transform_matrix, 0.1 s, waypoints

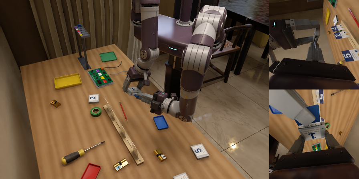R 353 -13 224, 13 -33 -93, 90 -36 25, 69. L 376 55 226, 17 -99 -2, 30 7 -95, 4. Base. Camera 948 527 868, -58 -51 -63, -65 76 -1
right matrix: 0.425 0.896 0.130 0.353 0.869 -0.364 -0.334 -0.013 -0.252 0.255 -0.934 0.224; gripper: 0.069
left matrix: -0.940 0.296 0.169 0.376 -0.155 0.072 -0.985 0.055 -0.304 -0.952 -0.022 0.226; gripper: 0.004
base: 0.000 0.000 0.000

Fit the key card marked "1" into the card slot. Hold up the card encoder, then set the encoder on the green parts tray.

right matrix: 0.426 0.895 0.129 0.354 0.868 -0.365 -0.336 -0.011 -0.254 0.255 -0.933 0.224; gripper: 0.059
left matrix: -0.941 0.294 0.168 0.373 -0.153 0.072 -0.986 0.047 -0.302 -0.953 -0.022 0.225; gripper: 0.000
base: 0.000 -0.001 0.001
